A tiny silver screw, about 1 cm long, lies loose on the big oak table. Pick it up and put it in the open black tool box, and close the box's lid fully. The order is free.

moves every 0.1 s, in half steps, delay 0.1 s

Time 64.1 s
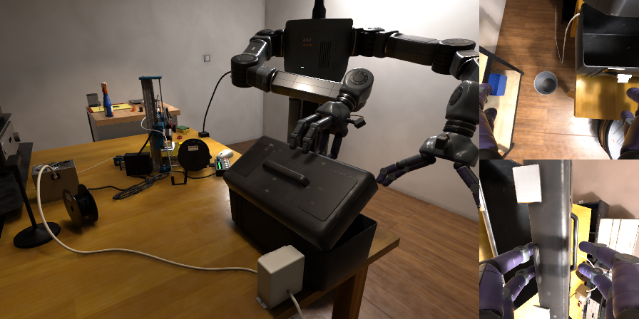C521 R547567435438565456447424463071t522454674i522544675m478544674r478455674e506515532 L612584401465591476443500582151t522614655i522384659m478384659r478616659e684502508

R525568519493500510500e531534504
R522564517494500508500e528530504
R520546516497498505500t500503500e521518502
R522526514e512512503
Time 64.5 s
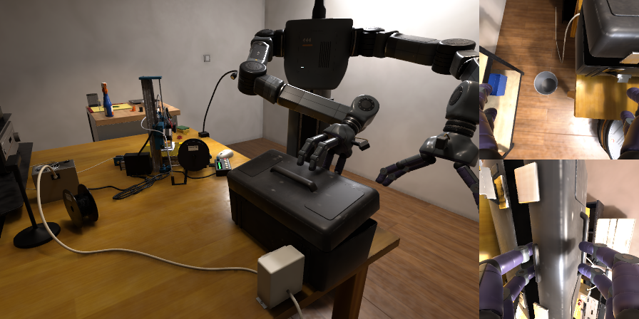C521 R552582438433558454453419466071t522454674i522544675m478544674r478455675e512521532 L612584401465591476443500582151t522614655i522384659m478384659r478616659e684502509

R520518516498500499500
R519518515
R515522510
R513524509
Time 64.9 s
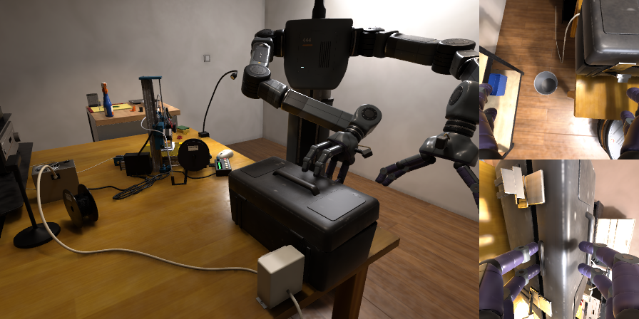C521 R556587441433557453453418467070t522455675i522544675m478544674r478454675e515524533 L612584401465591476443500582151t522614655i522384659m478384659r478616659e684502509

R516520513t500502500
R522512517t500499500
R516504513
hold
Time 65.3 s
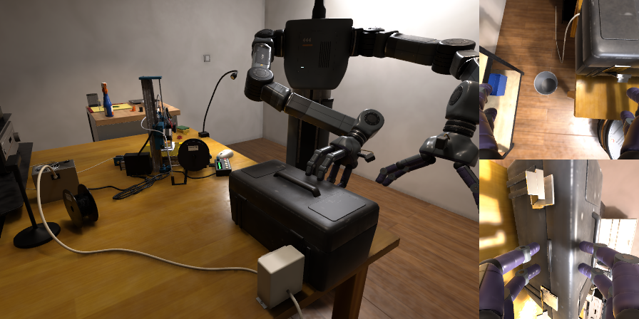C521 R560590444433557453453418467069t522457674i522545675m478545675r478455675e518526534 L612584401465591476443500582151t522614655i522384659m478384659r478616659e684502509

hold
R500502500
R500498500
R505484503
R508466506t500503494i500499500r500504493e494484494
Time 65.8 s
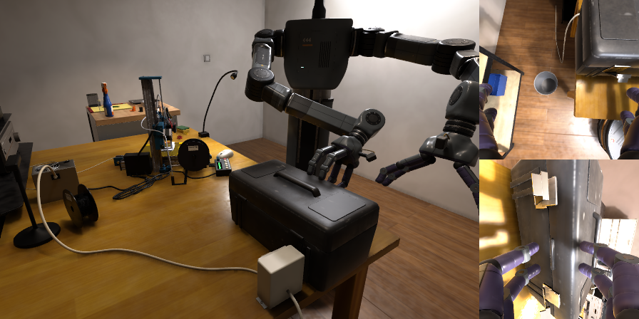C521 R561589445433558453453418467070t522456674i522545675m478545675r478455675e518526533 L612584401465591476443500582151t522614655i522384659m478384659r478616659e684502509

R512446508501500498500t500508488r500512481e492476490
R513432506503498495500t500511482r500512482e488474489
R512434493507496486500t500511487r500510488e477476494
R503438478511492473500r500510497e463474497
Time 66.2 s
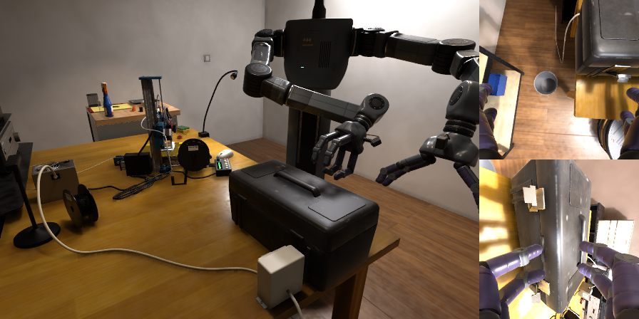C521 R564576445438563453449422464058t522467658i522545675m478545674r478468656e514520532 L612584401465591476443500582151t522614655i522384659m478384659r478616659e684502509

R480440465514492471500r500506499e451472501
R456440454516492472500r500505500e447470503
R434448448517496475500t500502500r500505500e451470505
R420456447518500481500 L498500503t500497503i500504502m500504502r500496502
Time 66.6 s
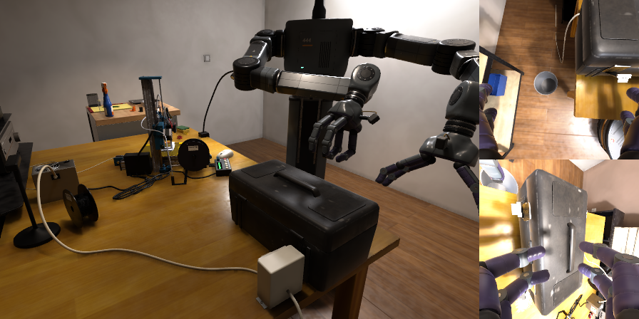C521 R556564436455579459437439452055t522471656i522545675m478544674r478475656e503514532 L612584401465591476443500582151t522614655i522384659m478384659r478616659e684502509

R412468448518502481500t500502500 L490504515498500499500t500495504i500507505m500508505r500493505
R411476450520504477500t500502500 L480510530498502496500t500498502i500503501m500503501r500497501
R414486452519504475500 L467510553499502494500t500495503i500508506m500508505r500491506
R423496460519504472500 L455512574t500501500i500499499m500499498r500501499
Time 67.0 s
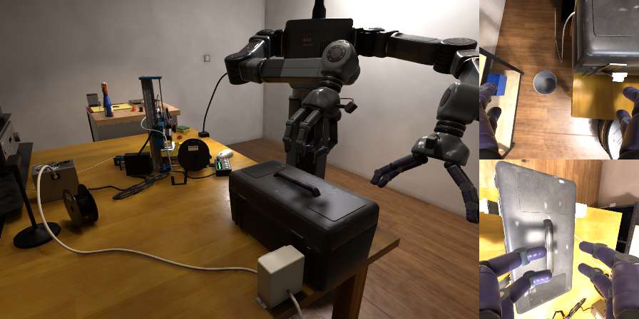C521 R537559425469591473426459446052t522473656i522545675m478544674r478479656e498509533 L608585408467591475443502582151t522610659i522389662m478389662r478610662e687500510

R433506470516504470500t500501500e493484496 L450516585499498497500t500497502i500507504m500507504r500493504
R443514474514504468500t500494505i500490498m500490498r500506497 L453516589t500502499i500496497m500496497r500504497
R448526480512500467500t500490504i500497494m500497494r500500499 L454516590500498500500
R456538487512498467500t500501499i500490482m500490482r500499500 L454520590
